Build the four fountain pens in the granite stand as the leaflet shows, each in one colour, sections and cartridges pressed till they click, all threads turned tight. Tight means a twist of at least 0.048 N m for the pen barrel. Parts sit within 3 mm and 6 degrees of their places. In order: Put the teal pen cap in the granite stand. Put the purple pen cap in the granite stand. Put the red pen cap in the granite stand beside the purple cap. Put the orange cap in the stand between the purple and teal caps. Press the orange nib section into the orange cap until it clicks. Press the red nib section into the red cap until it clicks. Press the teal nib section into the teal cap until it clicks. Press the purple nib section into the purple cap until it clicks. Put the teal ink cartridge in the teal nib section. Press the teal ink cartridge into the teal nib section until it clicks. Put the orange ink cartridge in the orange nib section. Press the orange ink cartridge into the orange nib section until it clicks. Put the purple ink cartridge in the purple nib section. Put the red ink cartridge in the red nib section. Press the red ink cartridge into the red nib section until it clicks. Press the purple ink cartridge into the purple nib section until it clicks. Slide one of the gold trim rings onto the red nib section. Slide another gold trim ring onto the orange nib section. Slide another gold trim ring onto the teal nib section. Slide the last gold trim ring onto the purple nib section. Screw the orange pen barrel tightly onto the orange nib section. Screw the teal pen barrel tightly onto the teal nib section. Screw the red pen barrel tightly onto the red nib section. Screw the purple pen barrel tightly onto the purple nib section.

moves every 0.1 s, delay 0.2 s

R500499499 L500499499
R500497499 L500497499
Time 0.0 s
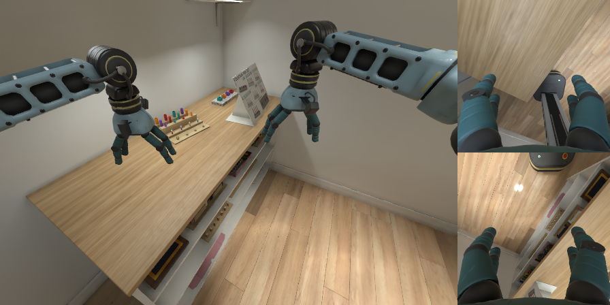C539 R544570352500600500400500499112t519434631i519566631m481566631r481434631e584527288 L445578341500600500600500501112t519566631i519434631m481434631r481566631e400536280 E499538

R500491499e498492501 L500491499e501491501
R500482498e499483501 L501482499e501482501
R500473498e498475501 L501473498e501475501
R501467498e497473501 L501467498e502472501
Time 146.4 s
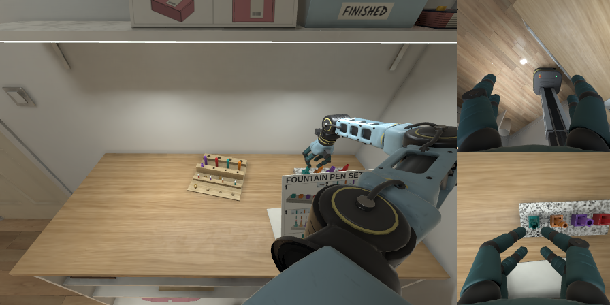C542 R595640388501599514600500497021t519481631i519519631m481519631r481481631e597558308 L381577269500600500570500571112t519566631i519434631m481434631r481566631e391535195 E454541

hold
B501501501
B508506509
B519515522
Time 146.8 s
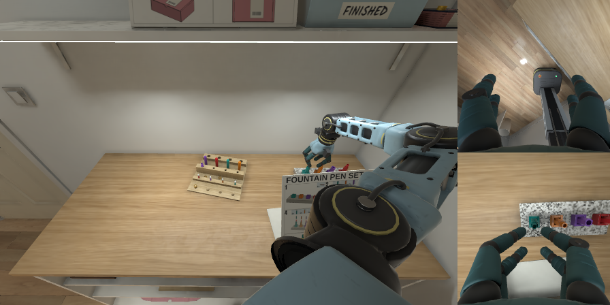C542 R595639387500599514600500497021t519481631i519519631m481519631r481481631e597558308 L381577269500600500570500571112t519566631i519434631m481434631r481566631e391535194 E454541

B528523533
B529524534
B522518526
B510509512
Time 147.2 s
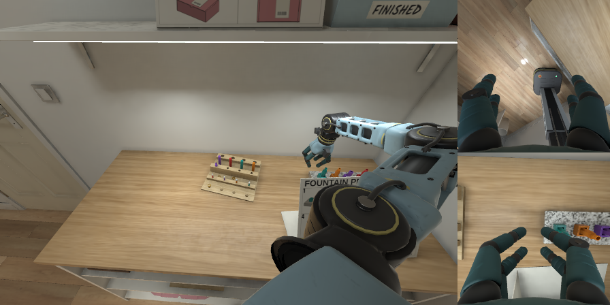C542 R594639387501599514600500497021t519481631i519519631m481519631r481481631e597557307 L380577269500600500570500571112t519566631i519434631m481434631r481566631e391535194 E454541

hold
hold
hold
hold
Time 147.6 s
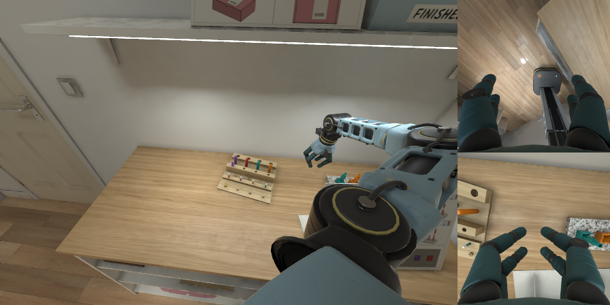C542 R595640387500599514600500497021t519481631i519519631m481519631r481481631e596558308 L382576269499600500570500571112t519566631i519434631m481434631r481566631e389535194 E454541

hold
hold
hold
hold
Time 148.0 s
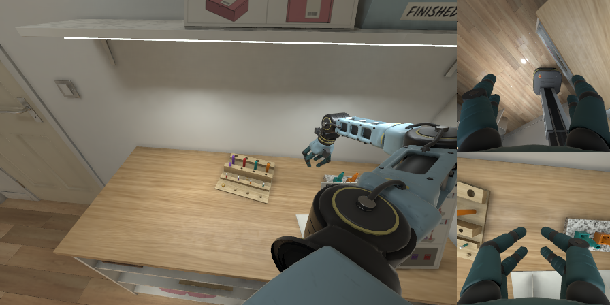C542 R595639387501599514600499497021t519481631i519519631m481519631r481481631e598557308 L381577269500600500570500571112t519566631i519434631m481434631r481566631e392535194 E454541

hold
hold
hold
R497497499
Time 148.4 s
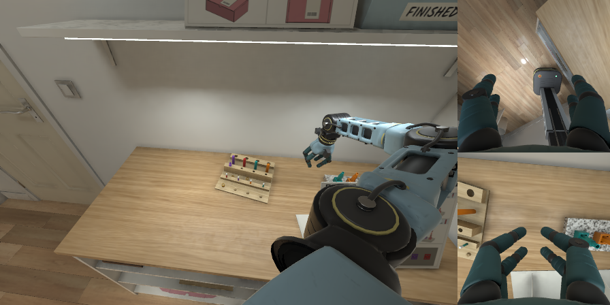C542 R595640388500599514600500497021t519481631i519519631m481519631r481481631e597558308 L381577269500600500570500571112t519566631i519434631m481434631r481566631e390535194 E454541

R490492499
R480488501500501500500
R460491503
R443498506500502500500
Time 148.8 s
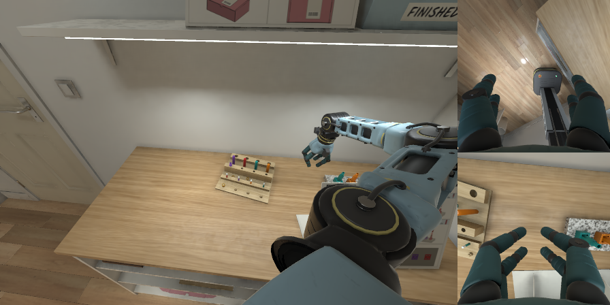C542 R592638388501599514600500497021t519481631i519519631m481519631r481481631e597557308 L381577269500600500570500571112t519566631i519434631m481434631r481566631e391535194 E454541

R431504507500502500500
R427506507500503500500
R427507506
R427507506500502501500 L501499498
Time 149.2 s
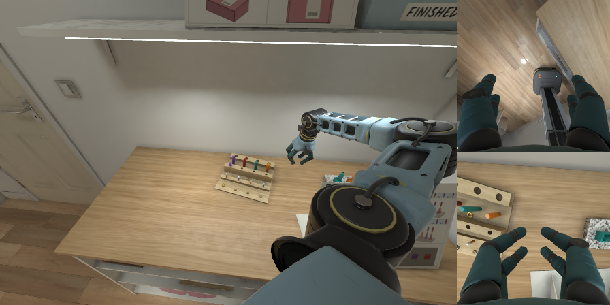C542 R571638391502599514600499494021t519481631i519519631m481519631r481481631e593557314 L381577269500600500570500571112t519566631i519434631m481434631r481566631e391535194 E454541

R427506506500502501500
R427506507500503501500
R427506507
R427507507501502500500
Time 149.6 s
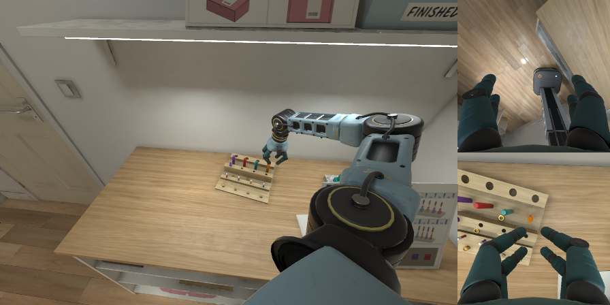C542 R545641394502599513600500492021t519481631i519519631m481519631r481481631e583560325 L381577269500600500570500571112t519566631i519434631m481434631r481566631e391535194 E454541

R427506507501502500500e452507528
R428506506501502500500
R432508506501502500500
R439513505501502500500
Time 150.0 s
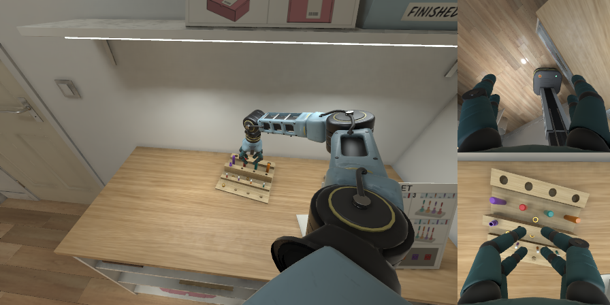C542 R520643397502599513599499489021t519481631i519519631m481519631r481481631e567563335 L382577269500600500570500571112t519566631i519434631m481434631r481566631e391535194 E454541

R458520503
R477525501500501501500
R492519500
R499510499
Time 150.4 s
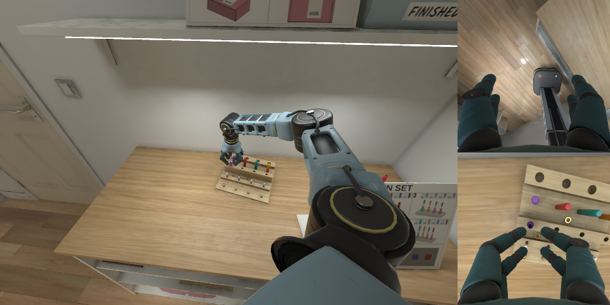C542 R504650398503599513599499487021t519481631i519519631m481519631r481481631e552567339 L382577269500600500570500571112t519566631i519434631m481434631r481566631e392535194 E454541

hold
hold
hold
hold
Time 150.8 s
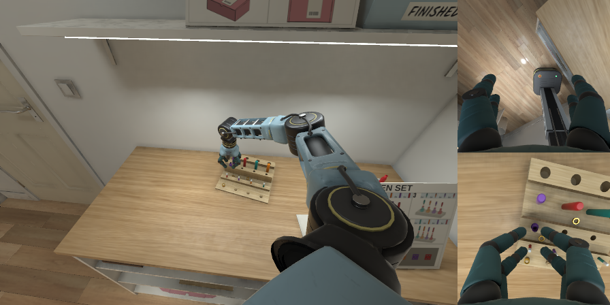C542 R503652399502599513599500487021t519481631i519519631m481519631r481481631e550568339 L382576269500600500570500571112t519566631i519434631m481434631r481566631e391535194 E454541

hold
hold
R502499498
hold
hold
